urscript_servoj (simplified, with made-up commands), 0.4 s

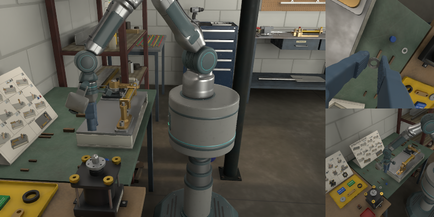R joints -39 33 106 12 38 18, 434 374 950, -4 14 -99, -21 97 15, 23. Torso joints 207. Base. Camera 67 1256 1441, 10 -91 -41, -99 -11 0
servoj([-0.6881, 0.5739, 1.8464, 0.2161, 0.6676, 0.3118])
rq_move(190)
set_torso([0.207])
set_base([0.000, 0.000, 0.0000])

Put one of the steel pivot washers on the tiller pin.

servoj([-0.5643, 0.3784, 1.9796, 0.1943, 0.7773, 0.0465])
rq_move(255)
